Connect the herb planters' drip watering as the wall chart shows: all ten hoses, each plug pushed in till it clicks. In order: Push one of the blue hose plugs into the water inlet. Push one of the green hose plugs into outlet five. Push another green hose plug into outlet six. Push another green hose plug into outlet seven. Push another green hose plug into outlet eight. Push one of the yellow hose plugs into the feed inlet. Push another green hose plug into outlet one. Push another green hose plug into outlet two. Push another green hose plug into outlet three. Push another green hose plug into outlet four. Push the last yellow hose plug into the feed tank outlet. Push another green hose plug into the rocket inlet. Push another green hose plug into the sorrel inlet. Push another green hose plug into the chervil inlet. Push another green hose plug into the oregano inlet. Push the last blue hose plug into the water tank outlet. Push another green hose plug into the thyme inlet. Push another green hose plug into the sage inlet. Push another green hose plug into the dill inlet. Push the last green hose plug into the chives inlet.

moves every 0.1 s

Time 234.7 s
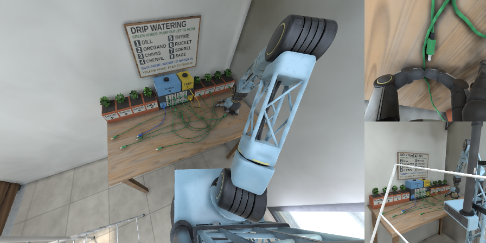C554 R600703420508598519425493566000t500486657i530624657m500507660r470625657e579539344 E498554

Rt500507496i500493506m500488492r500493506
Rt500509495i500493506m500484490r500493506
Rt500509496i500492506r500492506
Ri500492506r500492506
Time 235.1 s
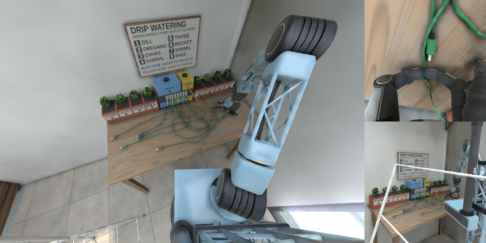C554 R600703420508598519425493566000t500486657i530616664m500507660r470616664e579539344 E498554

Ri500492506r500492506
Ri500492505r500492505
Ri500492505r500492505
Ri500492505r500492505
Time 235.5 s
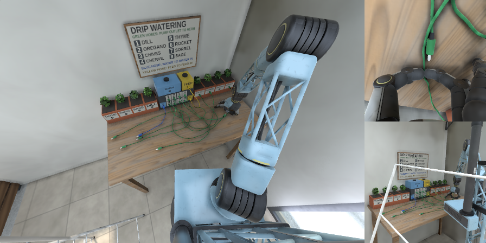C554 R600703420507598519425492566000t500486657i530613666m500507660r470607670e580539344 E498554

R500498501i500492505r500492505
R500488503500499500500i500492505r500493504
R501478507501497501500i500492505r500496502
R502471512502494502500t500509495i500492505
